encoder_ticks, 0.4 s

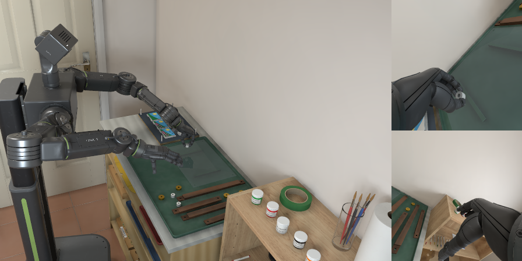R joints 32 114 -33 133 48 -34 70, 462 -390 1156, 42 -3 -91, 90 -8 42, 81, tips 13 -10 103, 18 89 104, 3 90 105, -11 90 102, -24 88 86. L joints 75 27 -93 80 42 -64 74, 635 108 907, -1 0 -100, -99 -13 1, 10, tips 13 -26 104, 20 -50 105, 5 -49 105, -9 -36 47, -18 -35 43. Torso joints 767. Base. Camera 296 -1507 2000, 19 83 -52, 98 -19 6
2415,3347,1668,3559,2592,1660,2844,81,13,-10,103,18,89,104,3,90,105,-11,90,102,-24,88,86,2900,2352,992,2953,2529,1320,2891,10,13,-26,104,20,-50,105,5,-49,105,-9,-36,47,-18,-35,43,767,0,0,2048

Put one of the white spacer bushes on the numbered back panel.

2414,3347,1669,3559,2592,1659,2843,81,13,-10,103,18,89,104,3,90,105,-11,90,102,-24,88,86,2912,2419,1046,2764,2632,1415,2692,0,14,-36,101,19,-44,103,5,-45,103,-9,-36,47,-18,-35,43,767,0,0,2048
